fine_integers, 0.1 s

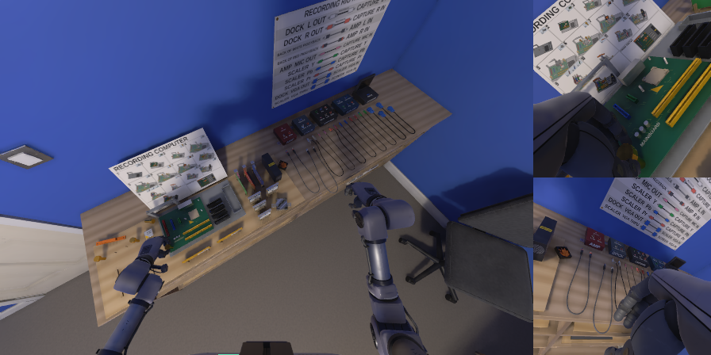R 432 -330 247, 0 0 -100, 100 2 0, 32, tips 15 23 124, 23 70 125, 5 70 126, -13 70 122, -33 70 109. L 259 448 71, 0 1 -100, -98 -22 0, 15, tips 20 -32 124, 22 -63 126, 5 -59 124, -12 -42 57, -28 -40 51. Base. Head 0 66. Camera 220 0 926, 41 0 -91, 0 -100 0
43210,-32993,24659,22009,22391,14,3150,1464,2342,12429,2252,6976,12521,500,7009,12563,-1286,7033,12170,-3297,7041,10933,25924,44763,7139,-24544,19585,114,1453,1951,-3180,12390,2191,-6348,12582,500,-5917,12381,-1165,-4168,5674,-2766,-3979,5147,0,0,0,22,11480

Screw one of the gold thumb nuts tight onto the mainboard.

43242,-33067,24696,22002,22380,9,3189,1456,2349,12429,2261,6971,12523,500,7052,12518,-1331,7031,12168,-3324,7021,10931,26045,44597,7235,-22901,21459,-43,34,1878,-6971,10400,1986,-3897,11532,500,-4384,11549,-1163,-4252,5590,-2744,-3984,5142,-4,18,0,24,11480
